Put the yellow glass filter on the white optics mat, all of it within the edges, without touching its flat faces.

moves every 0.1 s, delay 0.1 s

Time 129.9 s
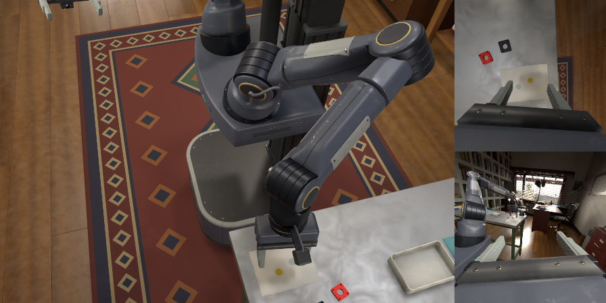C554 R406654466545507411413479455110e439609547 L527698326502597475400500493087e577620396

L499470512481500498500e504482540
L499471516482500498500e507488539
L500477516486500499500
L500484514490500500500
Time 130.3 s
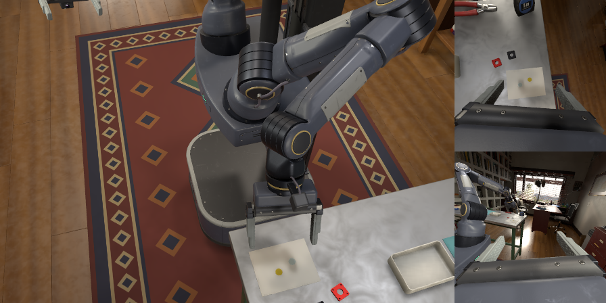C554 R406654466545507411413479455110e439609547 L526686332504587451400500494110e580614412

L500492508495500500500
hold
hold
hold
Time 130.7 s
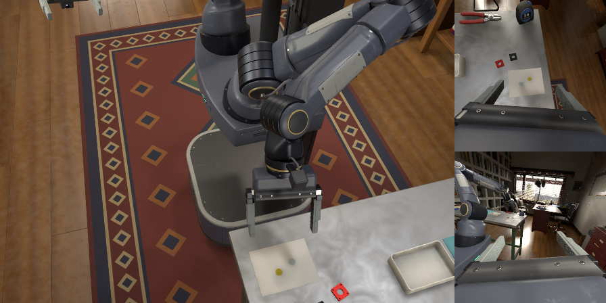C554 R406654466545507411413479455110e439609547 L526684334504585447400500494110e581614415

L501501501
hold
hold
hold
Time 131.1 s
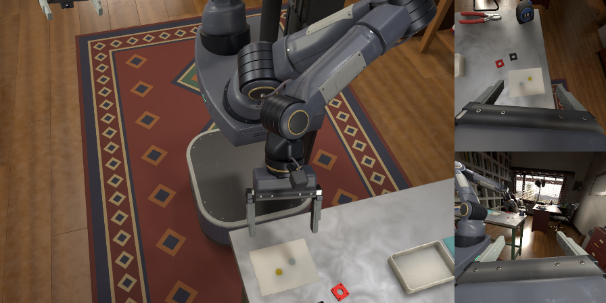C554 R406654466545507411413479455110e439609547 L526684334504585447400500494110e581614415

hold
hold
hold
hold
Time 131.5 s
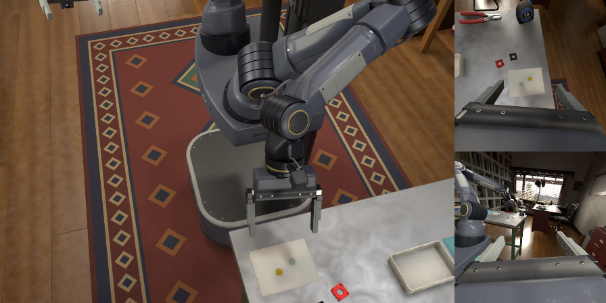C554 R406654466545507411413479455110e439609547 L526684334504585447400500494110e581614415

done
